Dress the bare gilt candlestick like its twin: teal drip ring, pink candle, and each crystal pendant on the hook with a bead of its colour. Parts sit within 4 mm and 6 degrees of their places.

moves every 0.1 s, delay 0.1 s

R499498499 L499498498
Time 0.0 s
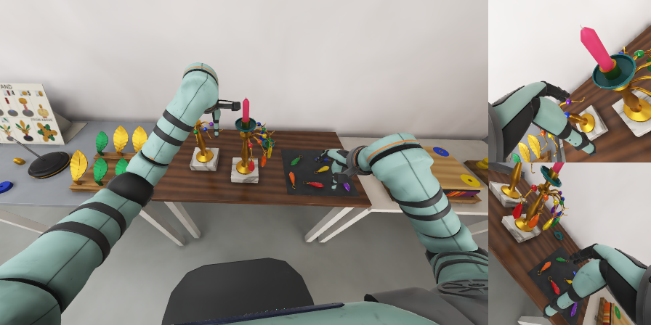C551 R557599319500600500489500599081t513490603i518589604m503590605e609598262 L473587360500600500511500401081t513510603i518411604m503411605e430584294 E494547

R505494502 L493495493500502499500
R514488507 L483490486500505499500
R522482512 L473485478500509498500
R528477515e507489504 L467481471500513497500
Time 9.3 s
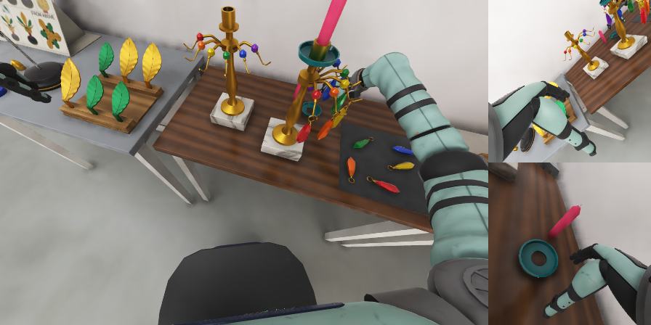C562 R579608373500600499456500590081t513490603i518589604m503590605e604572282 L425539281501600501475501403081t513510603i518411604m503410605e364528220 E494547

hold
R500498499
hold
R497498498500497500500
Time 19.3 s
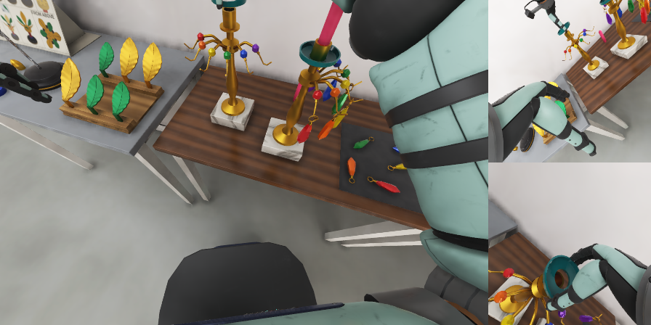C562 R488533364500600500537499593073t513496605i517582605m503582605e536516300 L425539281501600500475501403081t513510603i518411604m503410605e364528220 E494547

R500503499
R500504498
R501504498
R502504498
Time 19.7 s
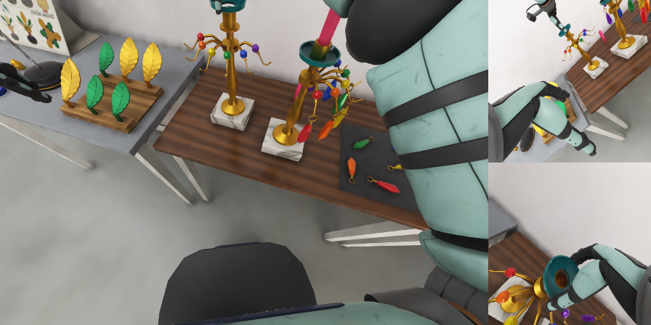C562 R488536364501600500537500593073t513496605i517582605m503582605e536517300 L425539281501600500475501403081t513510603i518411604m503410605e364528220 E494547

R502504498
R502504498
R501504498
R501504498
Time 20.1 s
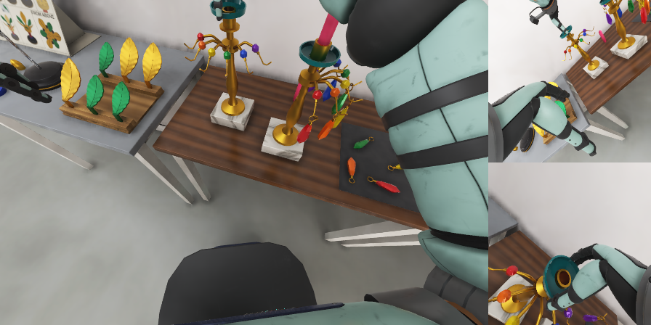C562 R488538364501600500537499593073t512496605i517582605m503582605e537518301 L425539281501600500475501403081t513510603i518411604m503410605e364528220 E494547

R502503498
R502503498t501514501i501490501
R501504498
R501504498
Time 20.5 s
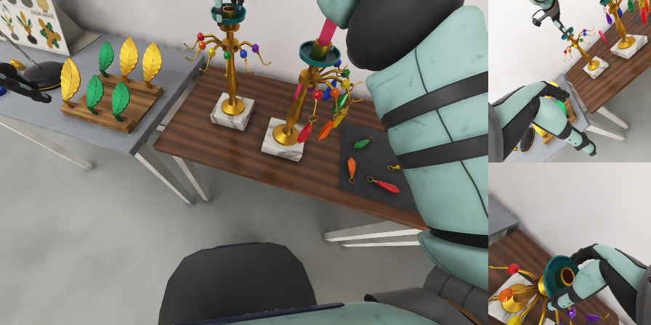C562 R488541364501600500538499593073t512496605i518582605m503582605e538520301 L425539281501600500475501403081t513510603i518411604m503410605e364528220 E494547

R501504498
R501504498
R501503498
hold
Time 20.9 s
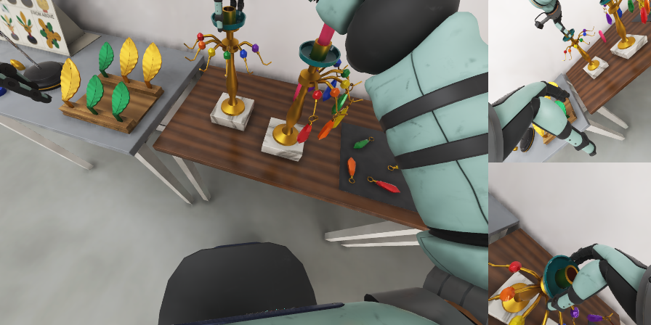C562 R488543364501600500537500593073t512497604i518582605m503582605e539521302 L425539281501600500475501403081t513510603i518411604m503410605e364528220 E494547

hold
Rt501510501i499493501m500496500
Rt500503500i500498500m500499500
R501499498t500499500i500501500m500501500
Rt500499500i500501500m500501500
Rt500498500i500501500m500502500
Rt500498500i500502500m500502500
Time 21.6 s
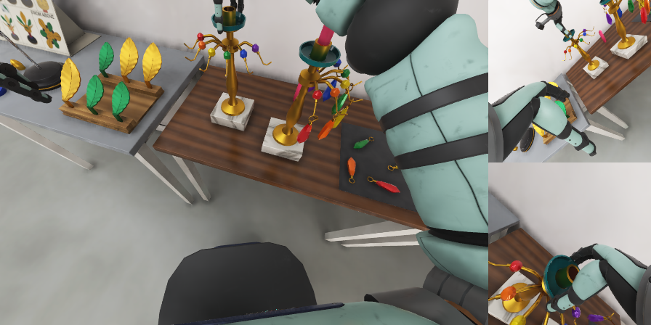C562 R488544364501600500537500593076t512495604i518584604m503584605e539521302 L425539281501600500475501403081t513510603i518411604m503410605e364528220 E494547

Rt500495499i500506499m500506500
hold
Rt501497499i500503500
hold
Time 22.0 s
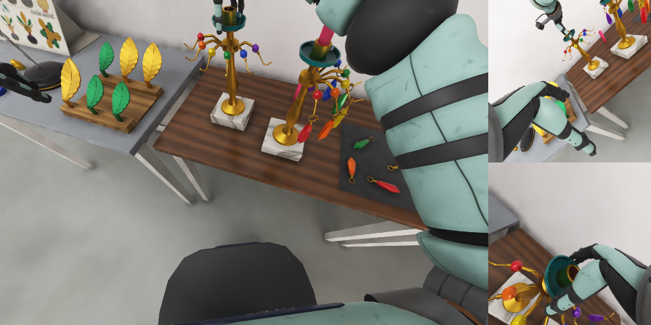C562 R488544364501600500537500593081t512491603i518589604m503589605e539521302 L425539281501600500475501403081t513510603i518411604m503410605e364528220 E494547

hold
Ri500499500
hold
hold
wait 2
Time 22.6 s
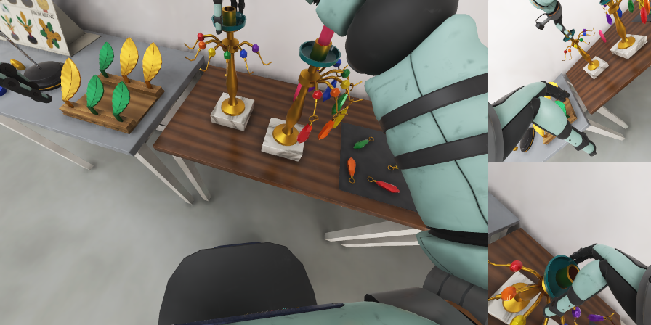C562 R488544364501600500537500593081t513489603i518589604m503590605e539521302 L425539281501600500475501403081t513510603i518411604m503410605e364528220 E494547

hold
hold
hold
hold
hold
hold
R502498499
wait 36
R502489498t500510502i499491502m500495501
R504480498t500511502i499485502m500490501
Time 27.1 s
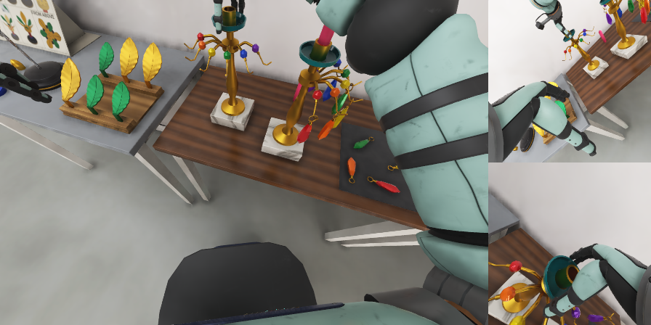C562 R488544364501600500537500593081t513489603i518589604m503590605e539521302 L425539281501600500475501403081t513510603i518411604m503410605e364528220 E494547

R512475498501497502500i500486501m500488500
R523474498502495504500t500506500i500496500m500489500
R537477499502493508500t500504500i500498500m500496500
R546481501503491511500t500504500m500496500
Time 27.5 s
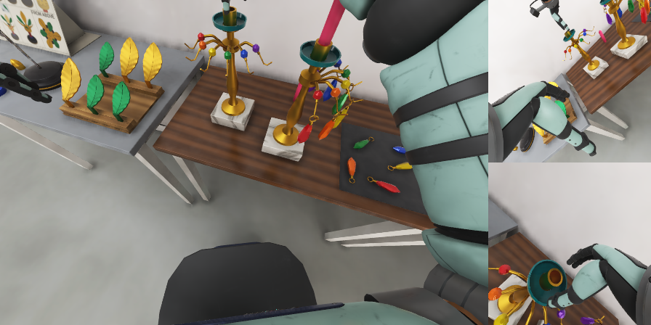C562 R493534364498600502534499594063t513500605i518575605m503577605e545517302 L425539281501600500475501403081t513510603i518411604m503410605e365528220 E494547

R551490504503491511500i500497500m500499500
R551499507502492511500t500507500i500495500m500497499
R548508510502492511500t500501500i500501500m500499500
R546516512502493510500t500506500i500497500m500497500
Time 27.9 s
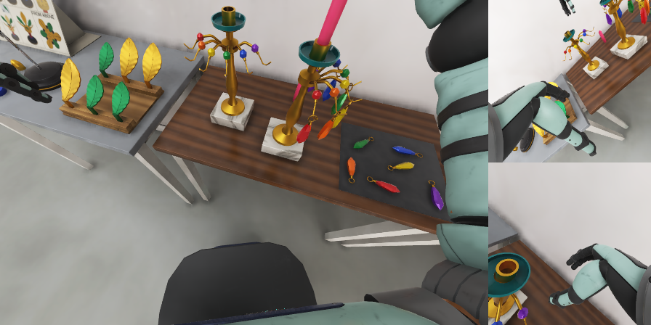C562 R513530366480598505521500598056t513505605i518572606m504574605e570522302 L425539281501600501475501403081t513510603i518411604m503410605e364528220 E494547

R543522513501493509500t500498500i500502500m500501500
R540527514500493508500m500501500 L501499499500500501500
R536532514500494508500m500501500
R533535515501495507500
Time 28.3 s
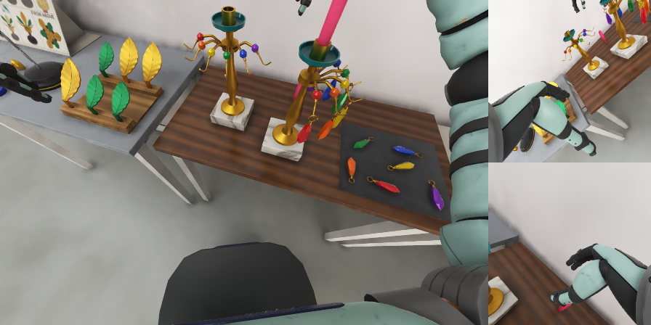C562 R529538372467594504511500599053t513507605i518572606m504573605e587535299 L425539281501600500475501403081t513510603i518411604m503410605e364528220 E494547

R529536515501495507500 L500498498
R527538515500495507500
R524540515500495507500
R522542514500496507500
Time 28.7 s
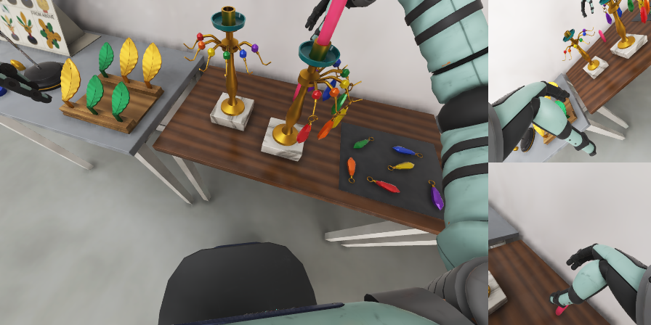C562 R544556380455589500501500600056t513505605i518574606m504574605e594547295 L425539281500600500475501403081t513510603i518411604m503410605e364528220 E494547

R519543513500497507500
R516542512500498506500
R512536509500499505500
R507528505
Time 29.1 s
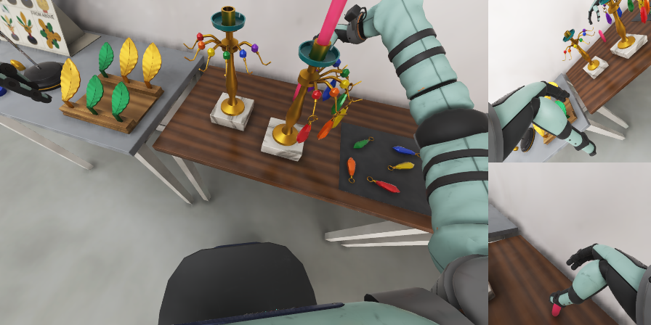C562 R552573386447585498496501600056t513505605i518574606m504574605e593558294 L425539281500600500475501403081t513510603i518411604m503410605e364528220 E494547

R503515502
hold
hold
hold
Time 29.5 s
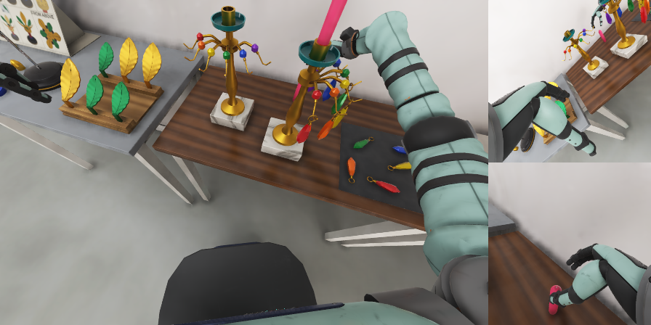C562 R555584388444583497496500600056t513505605i518574606m504574605e591562294 L425539281500600500475500403081t513510603i518411604m503410605e364528220 E494547

hold
hold
R499498499
R499498499501500501500
R499498499
